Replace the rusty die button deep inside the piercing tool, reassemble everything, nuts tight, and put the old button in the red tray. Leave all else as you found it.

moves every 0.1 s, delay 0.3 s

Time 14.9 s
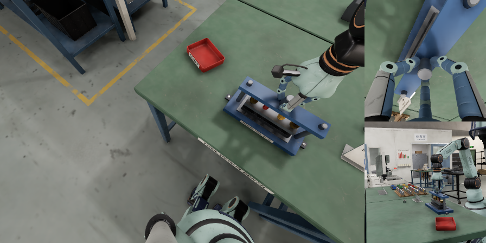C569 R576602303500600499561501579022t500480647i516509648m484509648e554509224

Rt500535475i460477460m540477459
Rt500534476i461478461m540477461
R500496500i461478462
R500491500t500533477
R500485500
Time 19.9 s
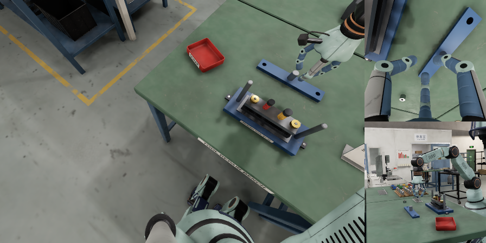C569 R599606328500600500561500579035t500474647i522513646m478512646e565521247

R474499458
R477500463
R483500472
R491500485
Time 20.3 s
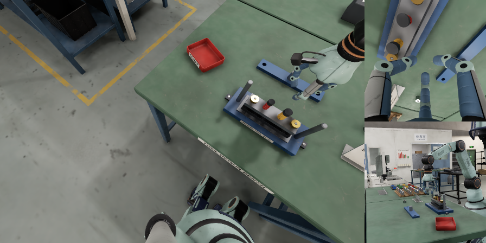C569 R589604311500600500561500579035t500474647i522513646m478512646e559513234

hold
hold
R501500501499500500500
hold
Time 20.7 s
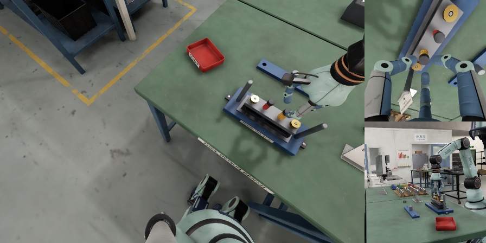C569 R581604299500600500561500579035t500474647i522513646m478512646e554508222

R500503500
R500514499
R501525499
R501522500
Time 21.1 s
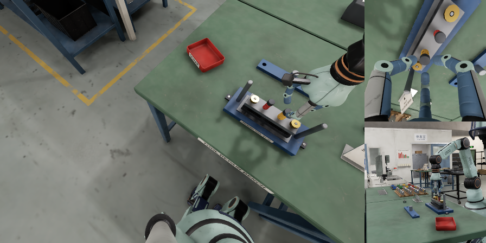C569 R581604299500600499561501579035t500474647i522513646m478512646e554508223

R500511500
R500505499
hold
hold
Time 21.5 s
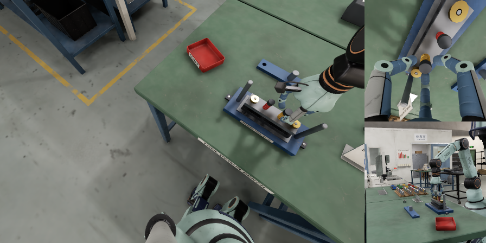C569 R581612298500600499561501579035t500474647i522513646m478512646e555509225

Rt500506500i495497500m505497500
Rt500503500i499499500m501499500
Rt500505499i494497498m506497498
Rt500505500i496498500m504498500
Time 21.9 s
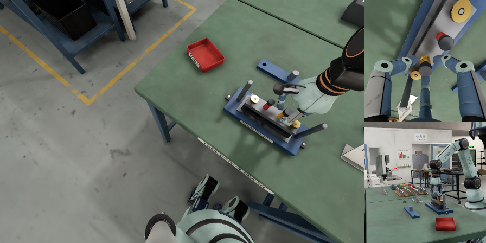C569 R582613298500600499561501579035t500474647i522512646m478512646e556510226

hold
Rm502499501
Rt500503500i497498500m503498500
Rt500502499i497498499m503498499
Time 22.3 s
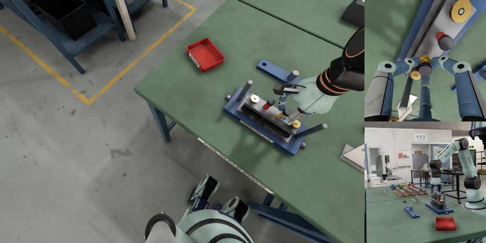C569 R582613298500600499561501579023t500481646i517510646m483510646e556510226

Rt500505497i493496496m506496496
Rt500505497
R500499500t500506498i493496497m507496497
R500496500t500506498
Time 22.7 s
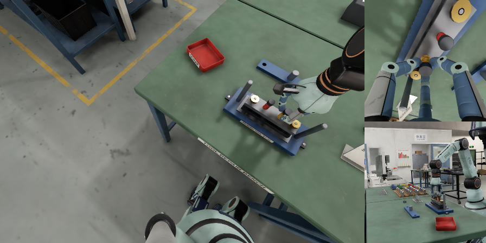C569 R582613298500600499561501579018t500483646i515509646m486508646e556510226

R500493500i493496497
R500490500i493495497m507497497
R500490500i492495496
R500493500t500507497i492494496m508496496
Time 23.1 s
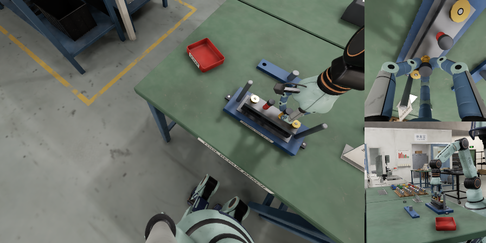C569 R582612298500600499561501579017t500484646i514509646m486508646e556509226

Ri491494495m509495495
Rt500508497i490493495m510495495
hold
hold
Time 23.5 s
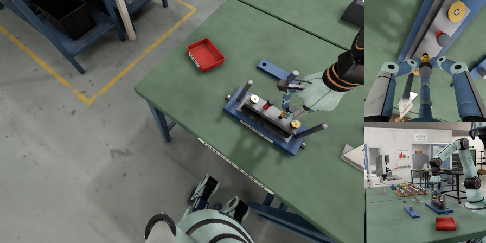C569 R582609298500600499561501579016t500484646i514509646m486508646e555509224

hold
R509489499
R521481497500500501500
R535485494
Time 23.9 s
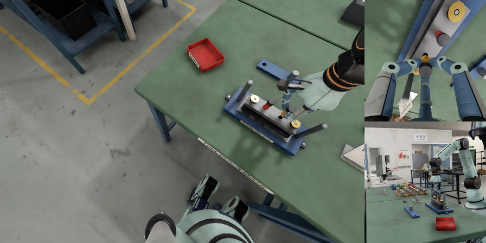C569 R582609298500600499561501579016t500484646i514508646m487508646e555509224

R545494493
R549499492
R549500492
R549501492
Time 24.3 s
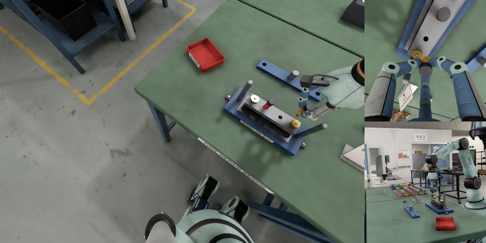C569 R593603296499600499561502579016t500484646i514508646m487508646e556509224

R549504492
R549509492
R546515493
R539525494
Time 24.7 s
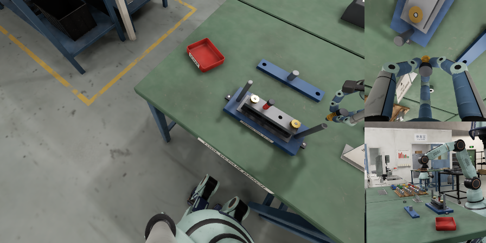C569 R615603293498600499561502579016t500484646i514508646m487508646e563512228

R532534495
R518536497
R507535499
R501526500
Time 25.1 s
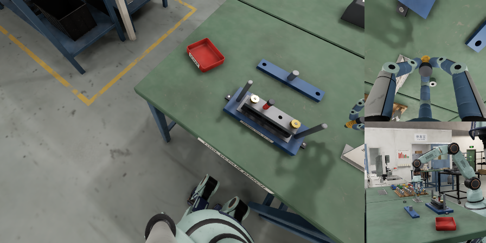C569 R633612290498600499561502579016t500484646i514508646m487508646e573518234

R500518500m509496496
R499512500
R499509500
R500507501
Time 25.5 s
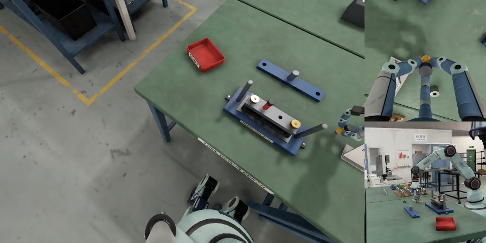C569 R637626289499600499561502579016t500484646i514508646m487508646e580523238

R500505500t500506497i492495496m507497497
R500502500t500502499i497498499m502499499
Rt500499500i501500500m499500500
Rt500497500i503502500m497502500
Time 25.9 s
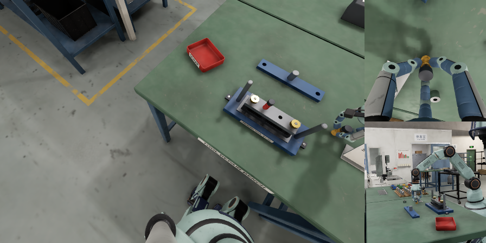C569 R637630290499600499561502579016t500484646i514508646m487508646e581524239

Rt500495500i505502500m496503500
Rt500491500i508504500m492505500
Rt500493500i505503500m494503500
hold
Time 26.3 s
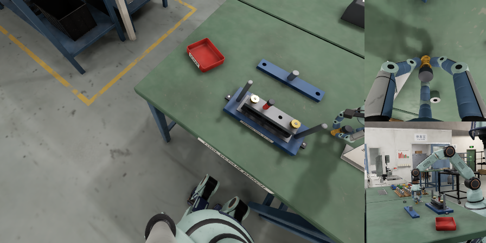C569 R637630290499600499561501579020t500482646i516509646m485509646e581524239

hold
hold
R500483500
R499464500
R498453500
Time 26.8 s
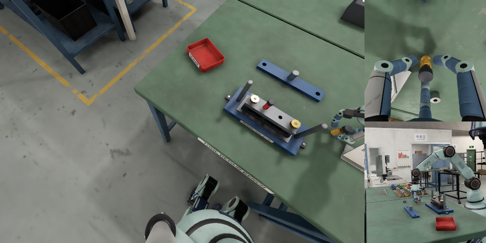C569 R637630290499600499561502579034t500475646i522513646m478512646e581524239

R494450501
R478460506t500503499i496498499m504498499
R460474511t500502500i499499500m501499500
R450487513t500502499i497498499m503499499
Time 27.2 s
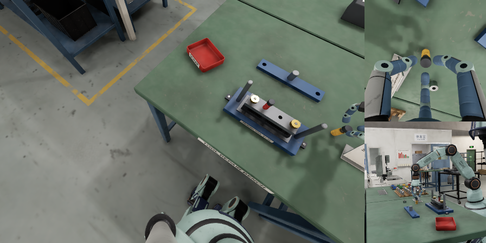C569 R636617290499600499561501579034t500475646i522513646m478512646e577520236

R447496514t500498501i501500501m498501501
R446500514t500502500i496498499m503498500
R446500514t500505498i493496497m507496497
R446500515t500499500i500501500m499501500
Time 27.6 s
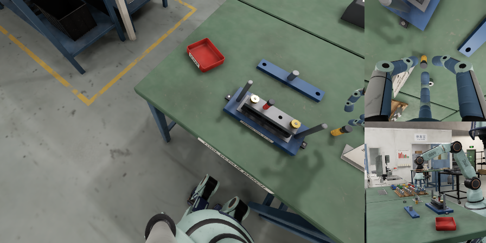C569 R622604293500600499561501579030t500477646i520512646m480511646e567514231

R446500515t500499501i503502501m498502501
R447500514
R447501514
R453500513
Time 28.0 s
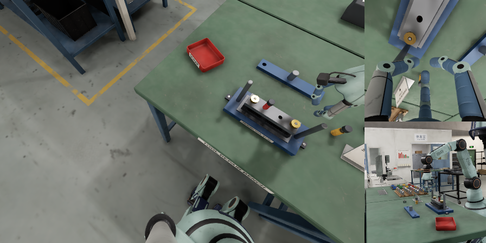C569 R598604300500600499561501579022t500479645i516509644m484509644e559511228

R463500510
R479500506
hold
hold
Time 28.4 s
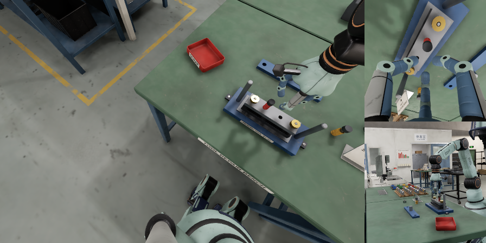C569 R576604305500600498561501579030t500477647i520512646m480512646e555510227

hold
R501514500
R501526500
R501523500
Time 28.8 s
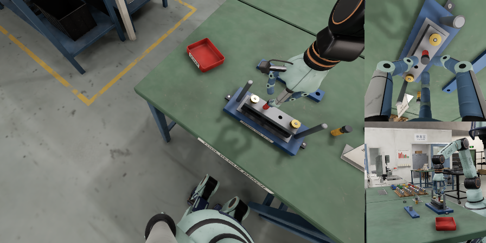C569 R570604307500600499561501579030t500477647i520512646m480512646e554510228

R500513500
hold
R500501500
Rt500505500i496497500m504497500
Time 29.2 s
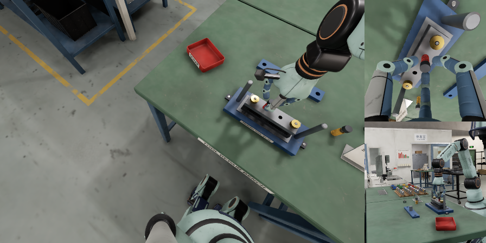C569 R571612307499600498561502579030t500477647i520512646m480512646e555511230

Ri492495500
Rt500505500i496498500
Rt500505500i496498500m504497500
Rt500504500i497498500m504498500
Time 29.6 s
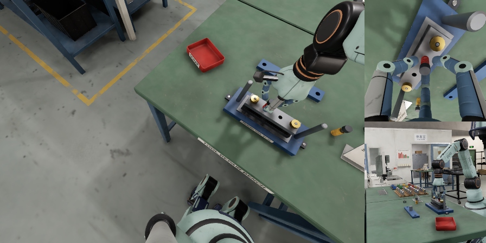C569 R571613307499600499561501579027t500479647i519511646m481511646e555511231

Rt500502499i497498499m502499499
Rt500505498i493496497m506497497
Rt500506497i492495496m507496496
Rt500505498i494496497m505497498
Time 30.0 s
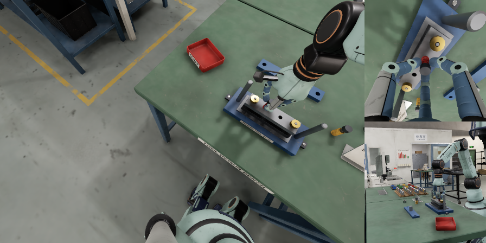C569 R571613307499600499561501579017t500484647i514508647m485508647e555511231

R500497500t500505498i494496497m506497497
R500493500
R500490500
R500490500
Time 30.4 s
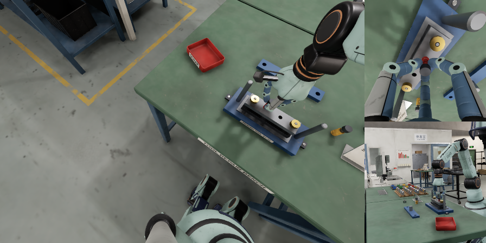C569 R571613307499600499561501579013t500486646i512507646m487507646e555511231

R500493500i493496496m506496497
Rt500506497i492495496m507496497
Rt500507497i491495495m508495496
Rm509495496
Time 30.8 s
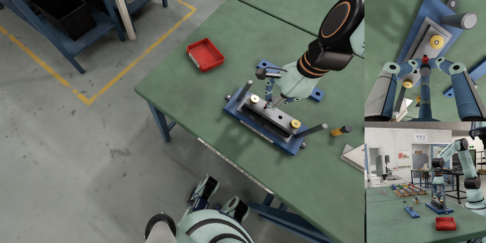C569 R571609307499600499561501579013t500486646i512507646m487507645e555511230

R500499502i491495495
R501497512
R502495524
R503496537
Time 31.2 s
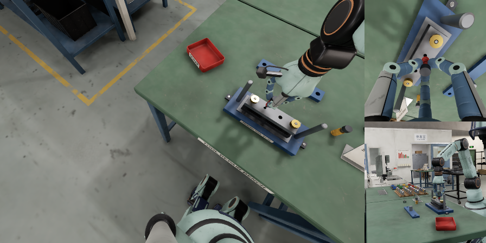C569 R571609307499600499561501579012t500486646i512507646m487507645e555511229

R504499544
R504501547
R504502548
R504505546
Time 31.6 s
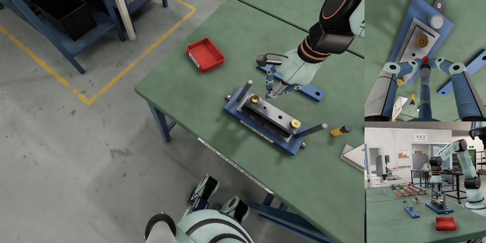C569 R571607317499600498561502579012t500486646i512507646m487507646e556514237

R504510545
R504519540
R503527536
R502531524
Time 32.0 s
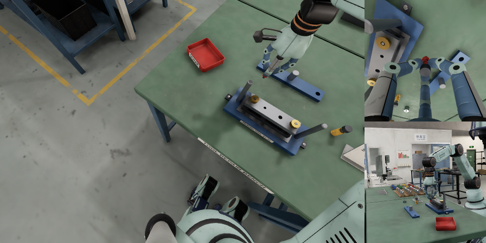C569 R573609340499600498561502579012t500486646i512507646m487507646e559529259

R501531512501500500500
R501524503
R501517501
R500512500t500506497i492495496m507496496
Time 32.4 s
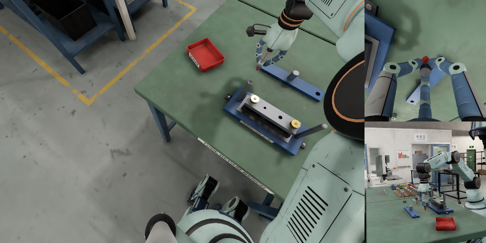C569 R574621352499600498561502579012t500486646i512507646m487507646e560540270

R500510500t500504498i494496497m505497497
R500507500
R500505500t500503498i495497498m504498498
Rt500501499i498499499m502499499
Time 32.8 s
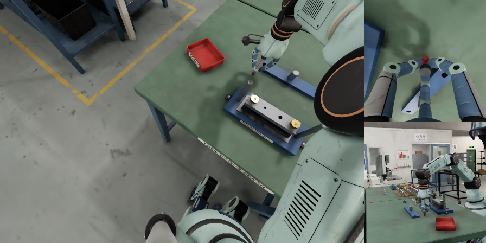C569 R574627353499600498561502579012t500486646i512507646m487507646e560542271

Rt500499500i501501500m499501500
Rt500497500i503502500m497502500
Rt500495500i504503500m496503500
Rt500492500i507504500m493504500
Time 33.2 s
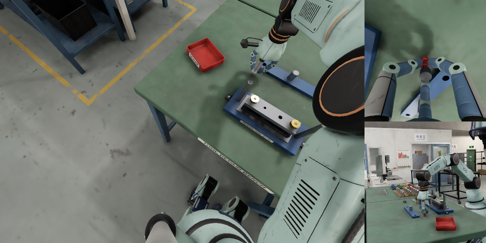C569 R574630353499600499561502579014t500485646i513507646m486507646e560542272

Rm495503501
hold
Ri502501501
hold
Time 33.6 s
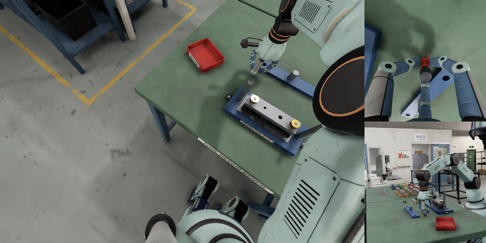C569 R574630353499600499561502579026t500479646i517510646m482510646e560542272

hold
R500485500500507500500t500497501i503501500m497502500
R500469499500514500500
R499459497500516500500
R498454494500517500500i501501500
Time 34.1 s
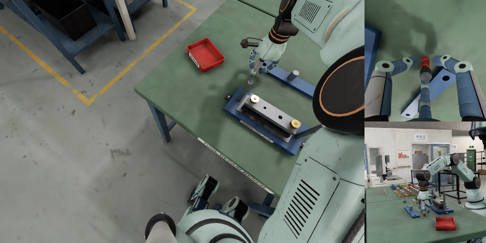C569 R574627353499600499565502576032t500476646i521512647m479512647e560542271

R495456486500517500500
R492461476499516500500
R489469466499516500500
R487476460500517500500
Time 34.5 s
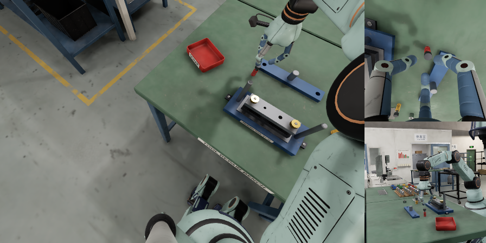C569 R574610351499600499580501560037t500474647i523513647m477513647e559537267

R486484456500517500500
R485490454499516500500
R484494453499516500500
R485500455499517500500
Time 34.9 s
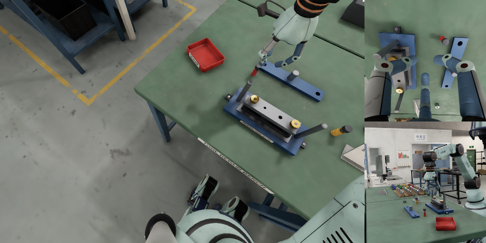C569 R569598336499600500592501538037t500473647i523513647m477513647e557524253

R490515467499517500500
R495530484499516500500
R498536495499516500500
R499532499500515500500
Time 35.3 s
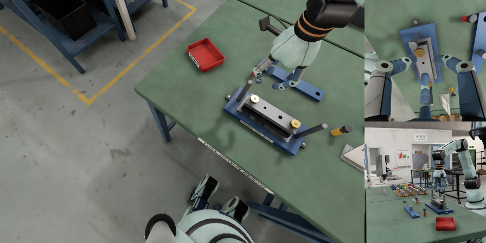C569 R562599316500600499599500511037t500473647i523513647m477513647e553511233

R500517500500509500500
hold
hold
R500500500
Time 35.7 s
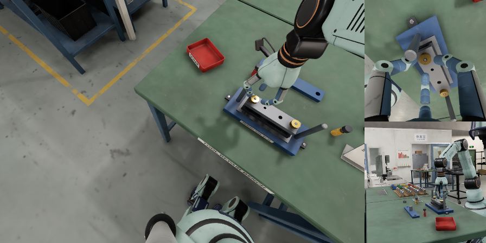C569 R562611314500600499600500491037t500473647i523513647m477513647e554512234

R500501500
R500507501
R500514501
R500513500
R500509500
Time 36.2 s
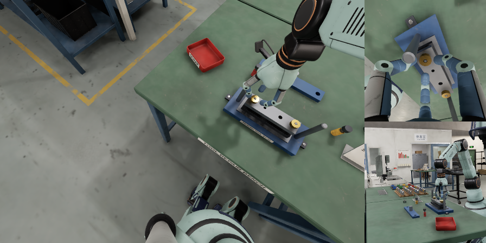C569 R562612314500600499600500490037t500473647i523513647m477513647e554513235

R500505500
hold
hold
Rt500506500i496497500m504498500
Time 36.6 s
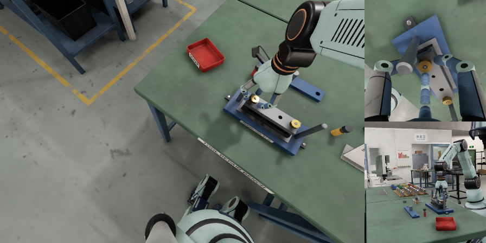C569 R562617314500600498600500490037t500473647i523513647m477513647e554514237

hold
Rt500506500i495497500m504498500
Rt500504500i495498500m504498500
Rt500504498i496498498m504498498
Rt500512495i487492493m513492494
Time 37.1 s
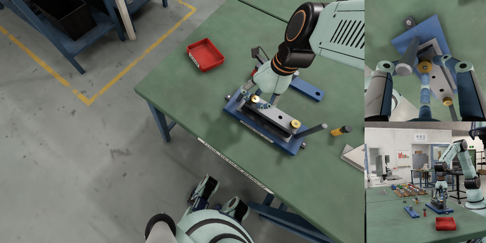C569 R562617314500600498600500490029t500478647i520511647m480512647e554514238

R500500500500497500500t500515493i483490490m517490491
R500500500500482500500t500516492i482489489m519489489
R500499500500465501500t500516492i481489489m520488489
R500499500500456501500i482490490m519489489
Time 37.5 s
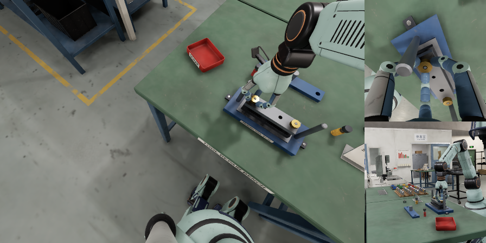C569 R562617314500600498600500490023t500481646i517510646m482510646e554514238

R500499500501456500500i483490490
R500499500501455500500t500515493
R501499500500459500500
R501499500500474500500i484491491m519490490
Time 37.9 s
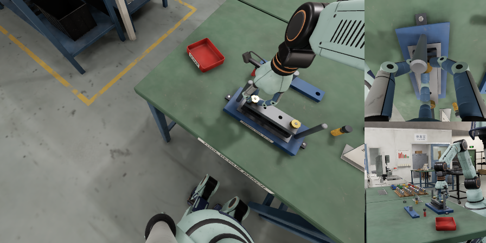C569 R561617314499600498594501534020t500482646i515509645m483509646e554514238

Rt500515493m518491490
R501499500500499500500t500514493i485492492m517491491
hold
Rt500510495i489494494m513493493
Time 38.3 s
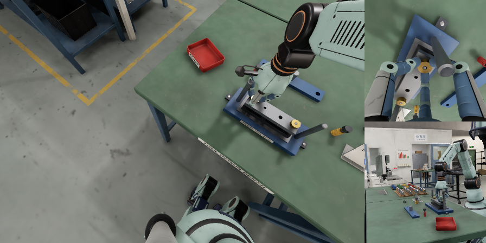C569 R561617314500600499562501578021t500482646i515508645m483509646e554514237

Rt500504498i496498498m504498498
Rt500499500i501500500m499501500
Rt500497500i502502500m497502500
Rt500496500i503502500m497502500
hold
Rm499500500
Rt500498500i502501500m499500500
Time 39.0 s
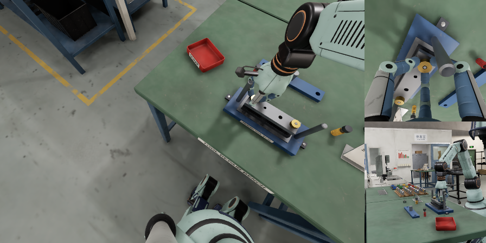C569 R562617314500600499561501579025t500480647i517509646m481510646e554514237

R500501500500503500500m499501500
R500501500500522500500i502502501m499501501
R500500503500539500500
R501499515500535500500
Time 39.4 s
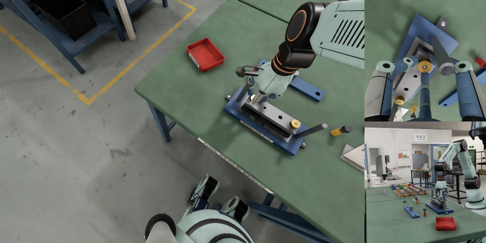C569 R562617314500600499562501578031t500476646i520511646m479511646e554514237

R505500522500521500500
R515501503500510500500
R521500477
R502499464
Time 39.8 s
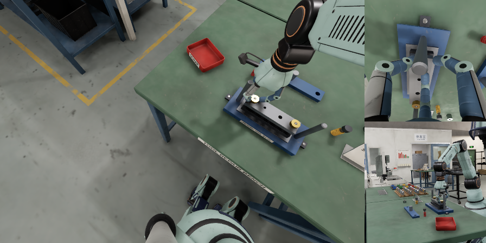C569 R562617318499600499590501544033t500475646i521512647m478512647e554515240

R481500469t500512497
R468500498
R470501523t500501500i496493499
R494501532i496485498
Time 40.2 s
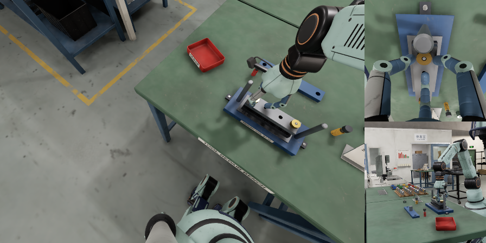C569 R562617309499600500592501539039t500474647i524521648m478512647e553512233

R523500528i498494498
R535500505i500498499m511503498
R527501479m515502497
R503500465m505501499
